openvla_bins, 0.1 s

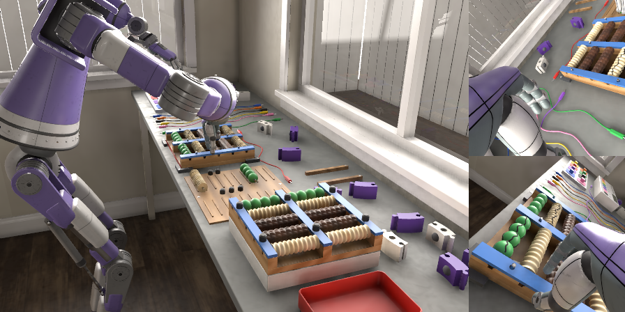R -77 -27 1476, 0 92 39, -31 -37 87, 17, tips 15 25 124, 15 70 126, 7 43 74, -10 40 66. L -264 -302 1776, 1 92 39, -98 -7 19, 61, tips 15 -9 124, 21 -85 125, 4 -85 125, -12 -85 122. Base. Camera 611, -1 -92 -39

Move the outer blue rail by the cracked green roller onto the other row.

128 131 129 128 128 128 45 128 128 128 128 128 128 128 128 128 128 128 128 128 128 128 128 128 128 162 128 128 128 128 128 128 128 128 128 128 128 128 128 128 128
